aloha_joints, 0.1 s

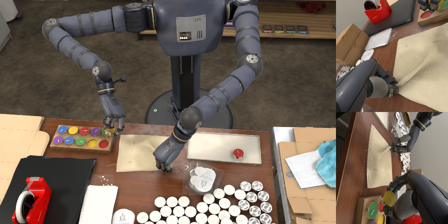R joints 104 88 -111 131 49 -47 6, 484 -356 67, 38 -39 -84, 74 67 2, 32, tips 14 21 124, 24 68 126, 7 69 126, -10 41 62, -21 40 56. L joints 82 -6 -87 49 87 -52 -10, 625 -167 17, 0 0 -100, -47 88 0, 0, tips 15 -38 126, 21 -52 126, 4 -51 127, -13 -47 122, -28 -49 109. Torso joints 518. Base. Camera 1262 -165 1032, -66 2 -76, 10 99 -5
[1.435, -0.099, -1.512, 0.852, 1.526, -0.900, -0.173, 0.00, 0.015, -0.038, 0.126, 0.021, -0.052, 0.126, 0.004, -0.051, 0.127, -0.013, -0.047, 0.122, -0.028, -0.049, 0.109, 1.812, 1.536, -1.937, 2.279, 0.856, -0.829, 0.099, 0.34, 0.014, 0.021, 0.124, 0.024, 0.068, 0.126, 0.007, 0.069, 0.126, -0.010, 0.041, 0.062, -0.021, 0.040, 0.056, 0.518, 0.000, 0.000, 0.000]

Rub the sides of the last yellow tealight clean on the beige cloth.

[1.432, -0.101, -1.513, 0.846, 1.527, -0.899, -0.178, 0.00, 0.017, -0.064, 0.117, 0.019, -0.038, 0.121, 0.005, -0.045, 0.123, -0.013, -0.048, 0.122, -0.028, -0.049, 0.109, 1.832, 1.551, -1.901, 2.129, 1.206, -0.804, -0.122, 0.18, 0.015, 0.026, 0.124, 0.024, 0.065, 0.125, 0.007, 0.068, 0.125, -0.010, 0.041, 0.063, -0.021, 0.040, 0.057, 0.518, 0.000, 0.000, 0.000]
